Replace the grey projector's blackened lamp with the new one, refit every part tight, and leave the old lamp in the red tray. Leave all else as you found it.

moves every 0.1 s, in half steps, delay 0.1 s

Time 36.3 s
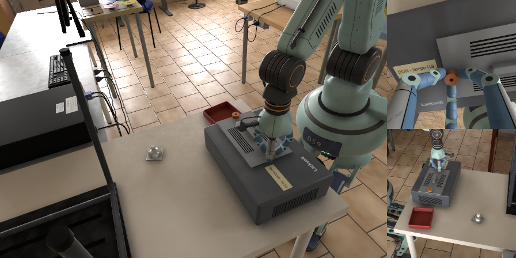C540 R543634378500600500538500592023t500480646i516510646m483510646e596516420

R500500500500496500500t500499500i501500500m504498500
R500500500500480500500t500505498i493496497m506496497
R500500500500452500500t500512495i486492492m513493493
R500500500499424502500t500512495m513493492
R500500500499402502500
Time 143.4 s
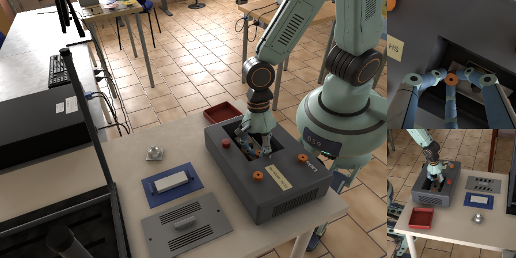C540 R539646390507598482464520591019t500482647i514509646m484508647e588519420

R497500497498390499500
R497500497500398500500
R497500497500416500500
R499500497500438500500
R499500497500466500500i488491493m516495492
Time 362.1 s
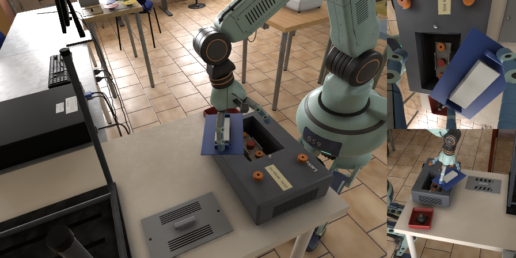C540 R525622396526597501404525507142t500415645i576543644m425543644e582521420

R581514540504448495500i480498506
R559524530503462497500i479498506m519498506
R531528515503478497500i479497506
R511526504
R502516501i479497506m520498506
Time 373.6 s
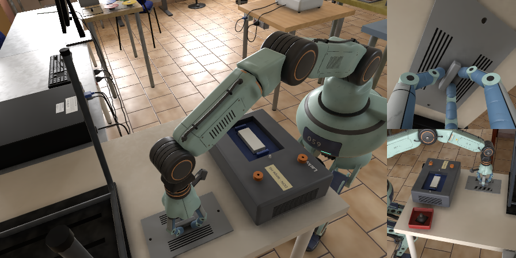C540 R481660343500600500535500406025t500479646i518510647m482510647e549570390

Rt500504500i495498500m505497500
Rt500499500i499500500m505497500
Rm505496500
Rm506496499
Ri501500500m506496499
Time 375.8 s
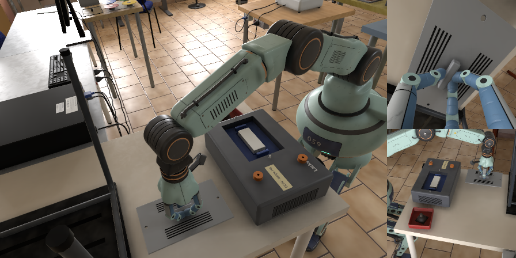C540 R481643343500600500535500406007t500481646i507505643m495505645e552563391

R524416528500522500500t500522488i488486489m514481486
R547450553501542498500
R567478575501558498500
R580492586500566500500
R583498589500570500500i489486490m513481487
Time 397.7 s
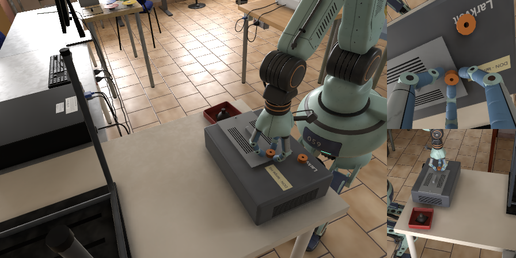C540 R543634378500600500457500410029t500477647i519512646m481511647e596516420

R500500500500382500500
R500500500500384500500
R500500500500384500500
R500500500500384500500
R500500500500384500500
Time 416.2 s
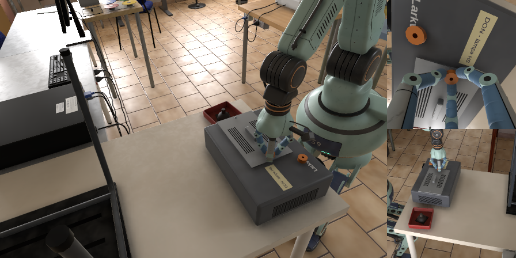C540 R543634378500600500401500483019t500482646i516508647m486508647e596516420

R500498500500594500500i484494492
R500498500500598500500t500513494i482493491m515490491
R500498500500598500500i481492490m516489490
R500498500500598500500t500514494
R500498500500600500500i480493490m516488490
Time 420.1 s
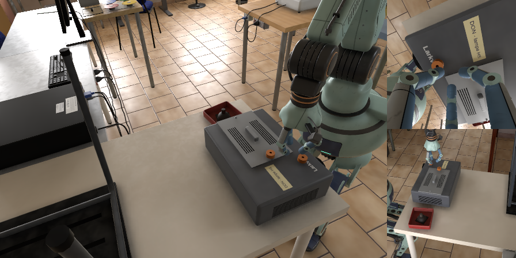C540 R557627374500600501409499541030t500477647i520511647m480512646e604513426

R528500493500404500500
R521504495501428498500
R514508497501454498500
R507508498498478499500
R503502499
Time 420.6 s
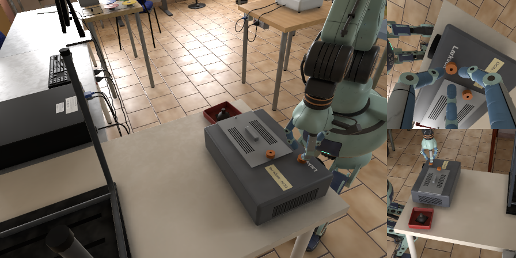C540 R563628372500600501405500468030t500477647i520511647m480512646e605513428

R500500500500500500500
hold
R500502500
R500508500
R500516500
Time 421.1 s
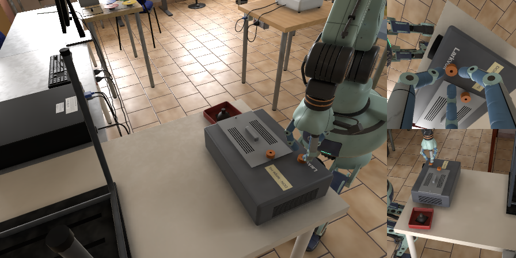C540 R564629372500600500406500465030t500477647i520511647m480512646e605513428

R498522499
R498524499
R500522500
R500516500
R500508500
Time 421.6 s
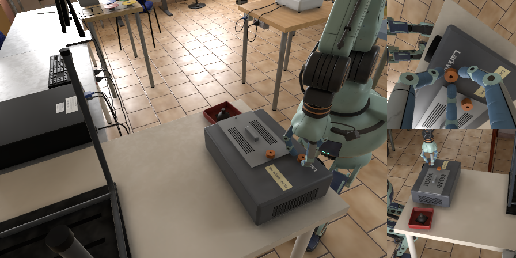C540 R564634372500600501406500465030t500477647i520511647m480512646e603514424

hold
hold
Rt500505500i496497500m504497500
hold
Rt500505500i495497500
Rt500505500i495497500m504498500
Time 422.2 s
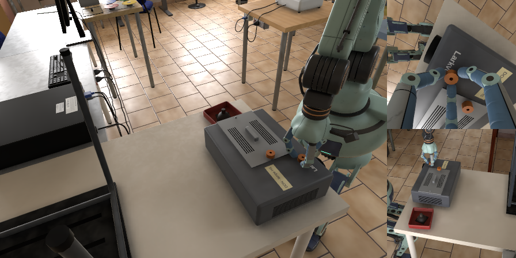C540 R564635372500600500406500465024t500480647i518510647m482510647e603514424

Rt500501499i498499499m501499499
Rt500505497i493496496m507496496
Rt500509495i488493493m512493493
Rt500511495i486492492m514492493
Rm513493494
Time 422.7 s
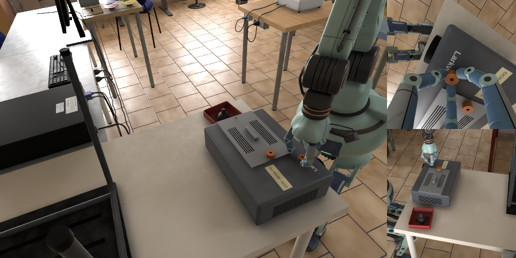C540 R564635372500600500406500465019t500483646i515509646m484508646e603514424

hold
hold
Rm513494494
hold
R500502500
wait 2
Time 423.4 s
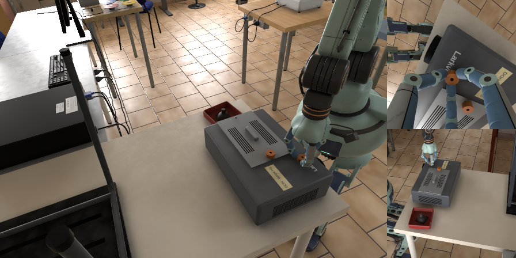C540 R564635372500600500406500465018t500483646i515509646m485508646e602514424

hold
R500490500
R500476500500498500500
R499462504500492500500
R492454512500484500500
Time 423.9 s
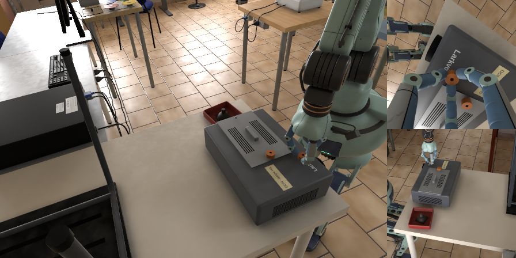C540 R564632372500600500407500464018t500483646i515509646m485508646e604513425

R476470532500458500500
R463488550500432500500
R454498562502414501500
R450500567502406501500
R448500568502402501500
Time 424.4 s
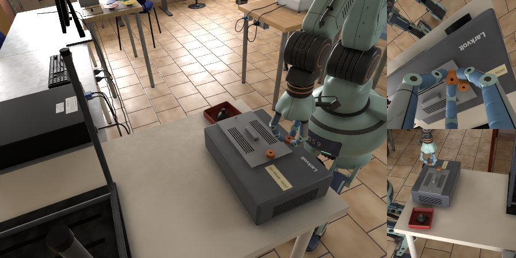C540 R555626384500600500441500419018t500483646i515509646m485508646e608512430

R447500572502400501500
R447500572502400501500
R447502570502400501500
R447502570502400501500
R447500570501402503500
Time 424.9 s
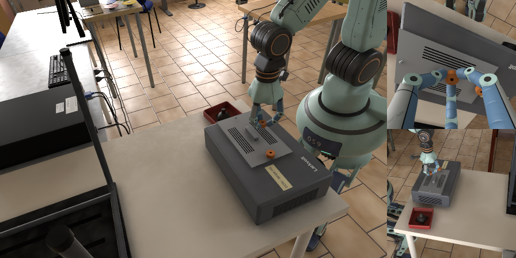C540 R541626404501600500531500405018t500483646i515509646m485508646e607512429

R447500572501400503500
R449502571502404501500
R455510560502416501500
R464518547502432501500i487491493m513495494
R477524528502458501500
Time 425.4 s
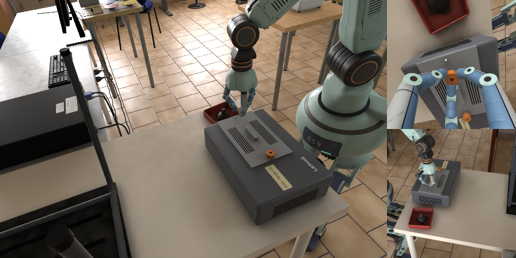C540 R528628422501600500592499461018t500483646i515509646m485508646e599514427

R492524512502484501500
R499514502
hold
hold
R500500500i486492492
R500502500
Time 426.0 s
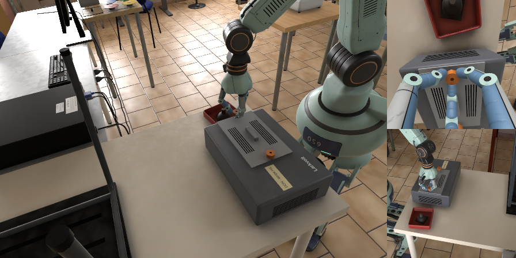C540 R526631425501600501596500473018t500483646i516508646m485509646e594515427

R498504499
R498508499
R498508499
R500508500
R500504500499508502500
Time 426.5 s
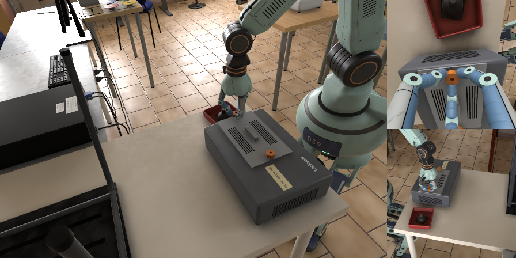C540 R525633425501600501596500473018t500483646i516508646m485509646e593516427

R500502500499520502500
R500502500500546500500i485493493m512493494
R500502500500574500500
R502502501500596500500
R502502501498610499500
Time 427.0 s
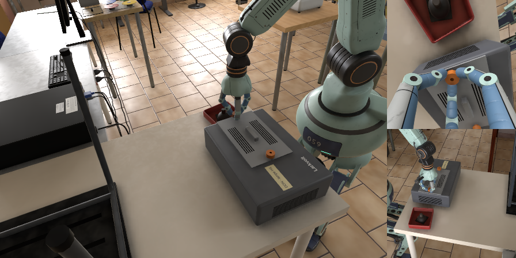C540 R525633425500600501581501442018t500483646i516508646m486509646e593516427

R502502501498616499500
R502502501500616500500
R501502498500618500500i485494492m511493494
R501502498500618500500
R500502500500618500500
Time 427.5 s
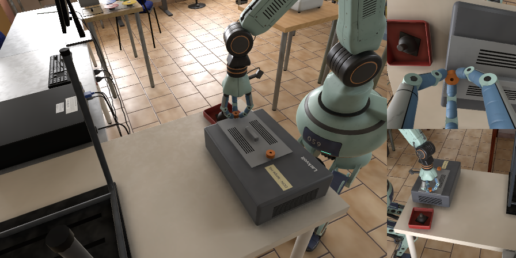C540 R525633425500600501487501401018t500483646i516508646m485509646e593516427

R500502500500616500500
R500500500498618499500
R500500500498616499500
R500502500500616500500
R500502500500616500500
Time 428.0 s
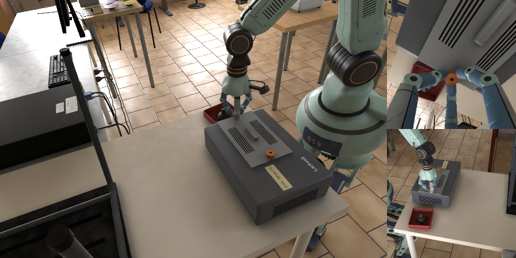C540 R526633425500600500405500468018t500483646i516508646m485509646e593516427

R500500500500616500500
R500500500500616500500
R500502500500616500500
R499502502500618500500
R499500502500616500500
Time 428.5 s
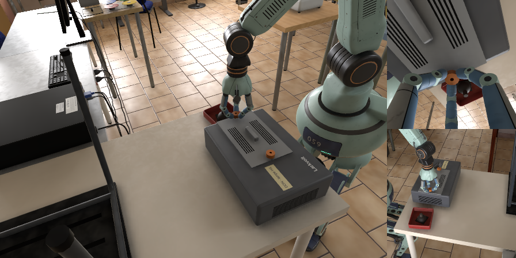C540 R526634425500600501429500570018t500483646i516508646m485509646e593516427

R500500500500616500500
R499500502500618500500
R499500502500616500500
R499500502502610501500
R499500502502600501500
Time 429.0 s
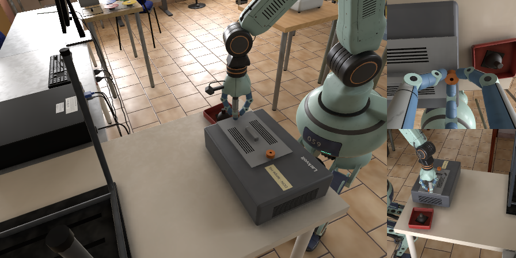C540 R526634425501600500531500595018t500483646i515508646m485508646e593516427

R500498500500580500500
R502496501500556500500
R501498503500532500500
hold
hold
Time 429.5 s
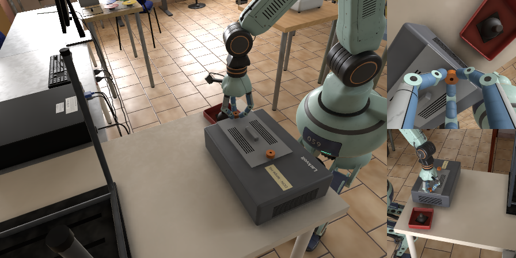C540 R525634425500600500582499557018t500483646i515508646m485508646e593516427

R500500500500492500500t500508497i489496495m509496496
R502502501500482500500t500503499i496498499m503498499
R502502501500458500500t500499500i501500500m499501500
R502502501500432500500t500497500i503501500m498502500
R500502500500408500500t500496500i503501500m498503500
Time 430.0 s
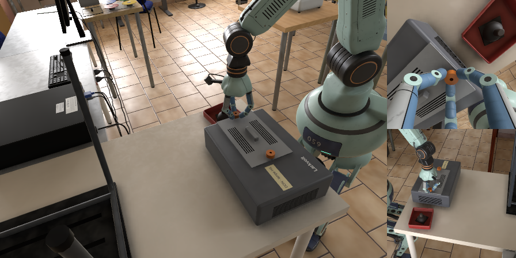C540 R526634425500600500573500569020t500482647i515509646m483507646e593516427

R500500500500392500500m498502500
R500500500500386500500i502500500m499501500
R500500500500384500500i501501500m499501500
R500500500500384500500t500499500i501501500
R500500500500382500500i501501500m499501500
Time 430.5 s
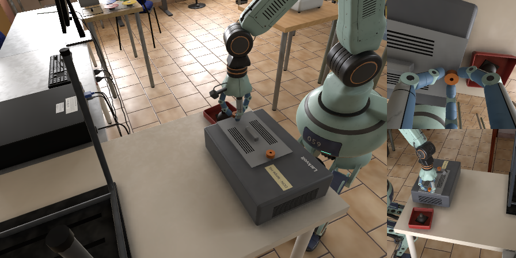C540 R526634425500600501482500598027t500478647i519510646m481510646e593516427

R500500500500382500500
R498500499500384500500
R498500499500384500500
R500500500500384500500
R500500500500384500500
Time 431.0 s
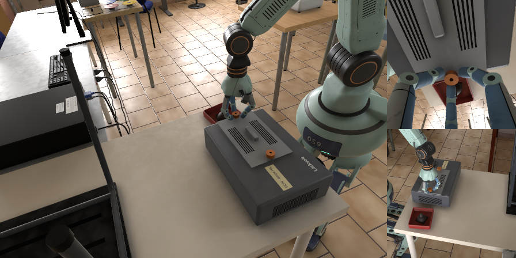C540 R525634425500600501407500538029t500477647i520511646m480511646e593516427

R500500500500384500500
R500500500500384500500
R500500500500384500500
R500500500500382500500
R500500500502384501500
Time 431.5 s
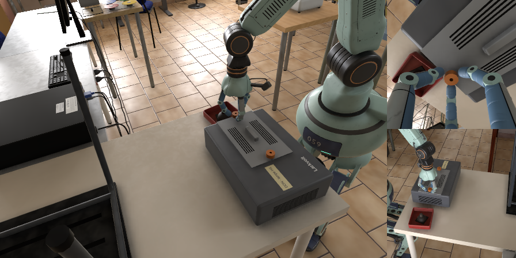C540 R526634425500600500433500426029t500477647i520511646m480511646e593516427

R500500500502384501500
R500500500500384500500
R500500500500384500500
R500500500500384500500
R500500500500384500500
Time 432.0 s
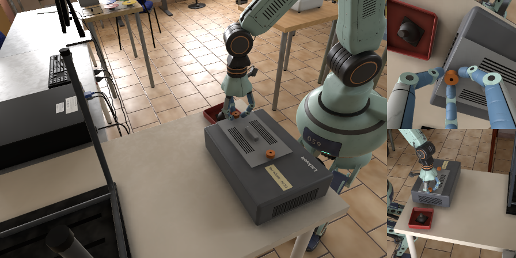C540 R525634425500600500525500403029t500477647i520511646m480511646e593516427

R500500500502390501500t500505500i496498500m504499500
R500500500502414501500
R500500500500442500500t500505500i496498500m504498500
R500500500500470500500t500505500i496498500m503498500
R500500500500488500500t500500499i498499500m503498501
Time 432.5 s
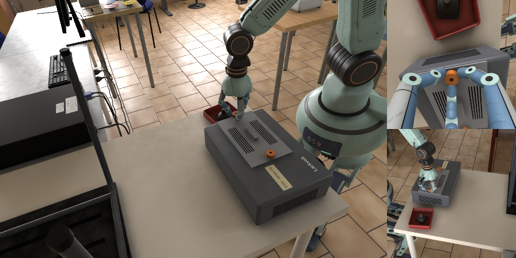C540 R525634425500600501595500468022t500481647i517510647m483510646e593516427

R500500500500504500500t500504498i496497498m504498498
R500500500500520500500t500510495i489493494m511494494
R500500500500548500500t500516493i482490489m518490489
R500500500500576500500t500516493i481490489m518489489
R500500500500596500500t500512494i484493491m514490491
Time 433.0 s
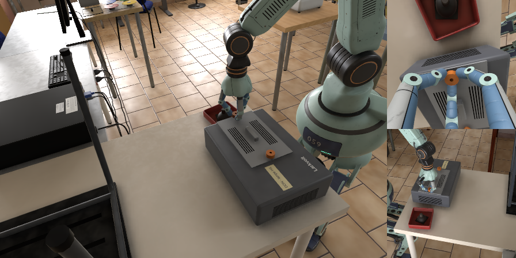C540 R525634425500600501589500455018t500483646i516508646m485510646e593516427

R500498500500608500500t500510495i486494493m512491493
R501498498500614500500t500511494i484493491m514490491
R501500498500616500500t500513494i482493490m516488490
R500500500500618500500t500514493i481492489
R500498500500616500500i481493490
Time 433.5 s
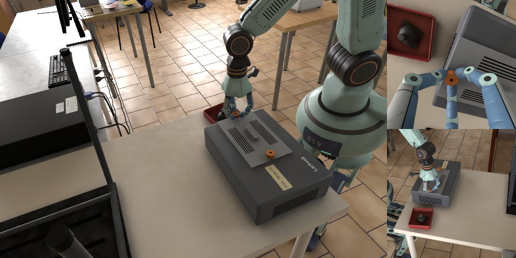C540 R526634425500600501509501400018t500483646i515507646m486509646e593516427

R500498500499614502500
R500498500499616502500
R500498500498618499500
R498498499498616499500
R500498500500616500500
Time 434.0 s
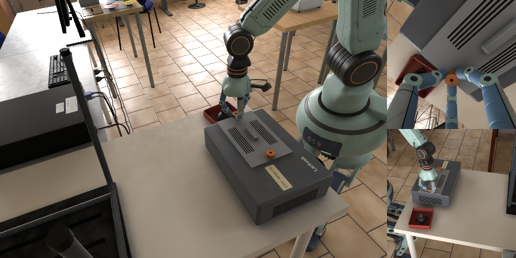C540 R526634425500600501415501448018t500483646i515508646m485509646e593516427

R499498502500616500500
R499500502500616500500
R499498502500618500500
R499498502500616500500
R499500502500614500500
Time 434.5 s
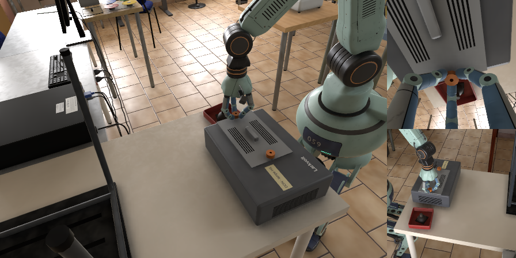C540 R526634425501600500415500553018t500483646i515508646m485509646e593516427

R501498503500616500500
R501498503502616501500i481494490m517488489
R502500501502618501500
R502498501500614500500
R501498503500610500500
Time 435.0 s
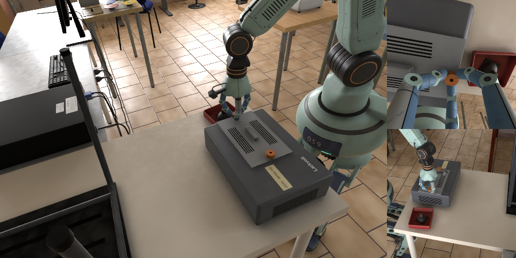C540 R525634425500600501510499600018t500483646i515508646m485509646e593516427

R502500501500600500500
R502498501500578500500
R502498501500556500500
R502498501500532500500
hold
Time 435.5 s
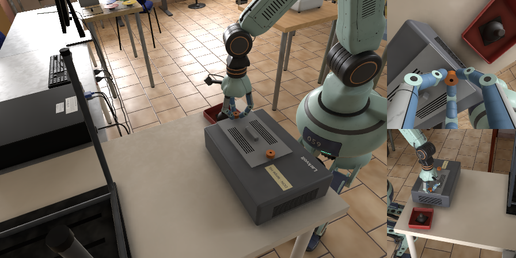C540 R525634425500600500580500560018t500483646i515508646m485509646e593516427

hold
R502498501500492500500t500510495i486495493m513491492
R503500499500482500500t500504499i495498498m505497498
R503500499500460500500t500499500i501500500m499501500
R502498501500432500500t500497500i503501500m498502500
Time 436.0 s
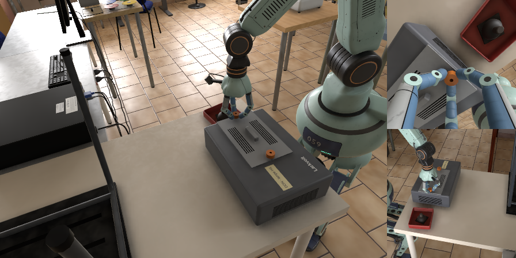C540 R525634425500600500579500561018t500483646i515508646m484508646e593516427

R502500501502408501500t500497500i503502500m497502500
R500500500502392501500
R500500500501384498500
R500500500501382498500t500498500i501501500
R500500500500384500500i501501500m499501500
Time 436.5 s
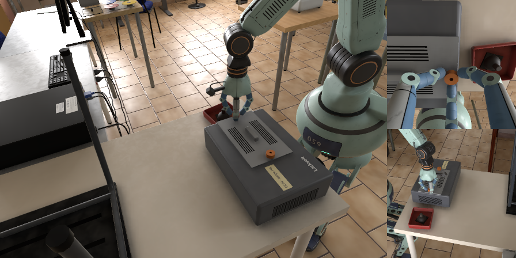C540 R526634425500600501504499600026t500479647i518510646m481511646e593516427

R500500500500384500500i501501500
R500500500500384500500
R500500500500384500500
R500500500500384500500i501500500
R500500500501384498500
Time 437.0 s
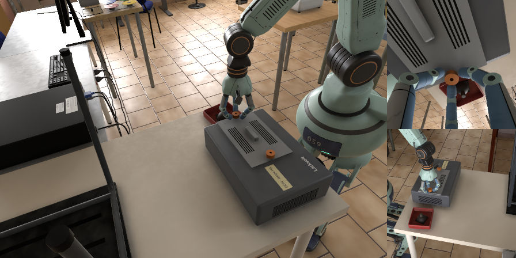C540 R526634425500600501412499548029t500477647i519511646m480511646e593516427

R500500500501384498500
R498500499500384500500
R500500500500382500500
R500500500500384500500
R500500500500384500500
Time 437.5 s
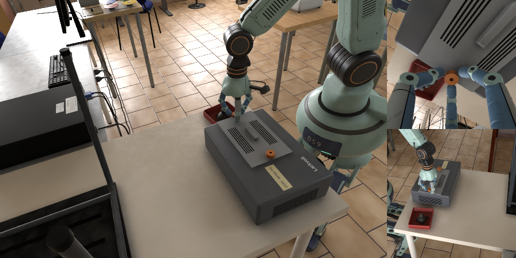C540 R526634425500600501418500443029t500477647i520511646m480511646e593516427

R500500500500384500500
R500500500500384500500
R500500500500384500500
R500500500502384501500
R500500500502384501500
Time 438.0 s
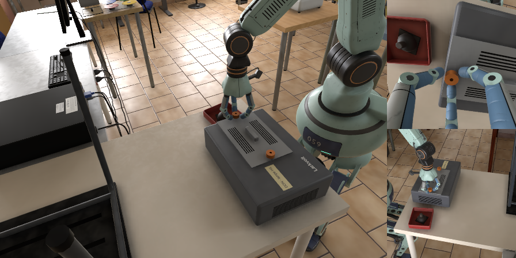C540 R525634425500600500504500400029t500477647i520511646m480511646e593516427

R500500500500386500500
R500500500500390500500t500505500i496498500m504498500
R500500500500416500500
R500500500500444500500t500505500m504498500
R500500500500468500500t500505500i496498500m504497500
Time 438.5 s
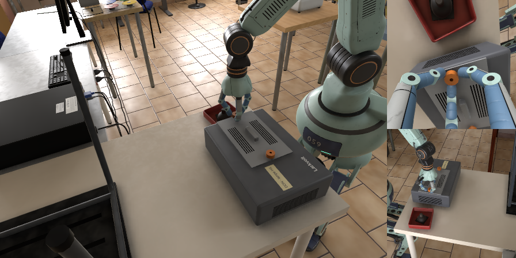C540 R525634425500600500591500459024t500481647i518510646m483510646e593516427

Rt500500499i499499500m499500500
R500500500500504500500t500506497i494496497m507496497
R500500500500520500500t500511494i487492492m514492492
R500500500500548500500t500516493i482489489m519489489
R500500500500574500500t500515493
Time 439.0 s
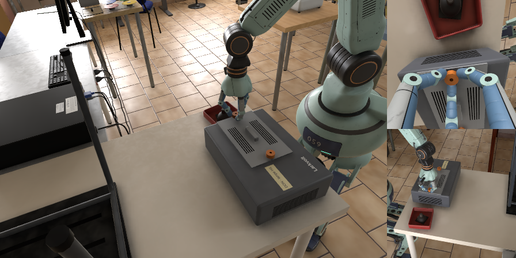C540 R525634425500600500595500469020t500482646i516509646m484510646e593516427

R500500500500596500500
R500500500500610500500m516488490
R500498500500616500500
R500498500500616500500
R500500500500618500500
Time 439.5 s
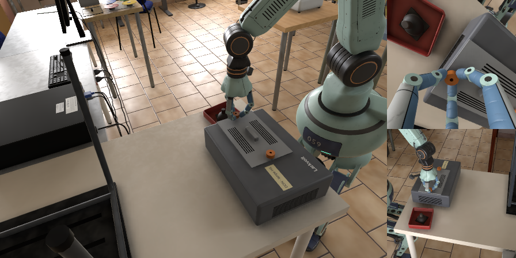C540 R525634425500600501531501405018t500483646i515509646m486510646e593516427

R500500500500618500500
R500498500500616500500
R500498500498616499500
R500500500498618499500
R500500500500616500500
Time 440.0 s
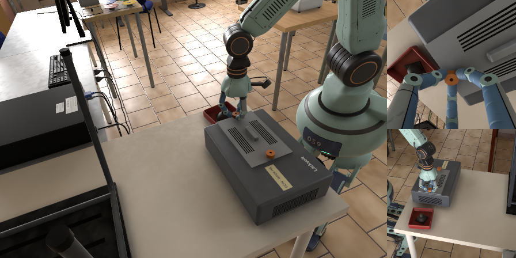C540 R525634425500600501429501430018t500483646i515509646m486510646e593516427

R500498500500616500500
R500498500500616500500
R500500500500616500500
R500500500500618500500m515487490
R500498500500616500500
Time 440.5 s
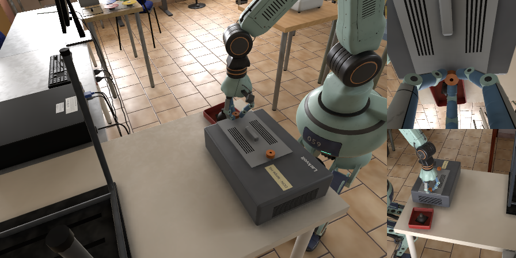C540 R525634425501600501406500533018t500483646i515509646m486510646e592516427

R500500500500616500500
R500500500499616502500
R500498500500618500500
R500498500500616500500
R500500500502614501500
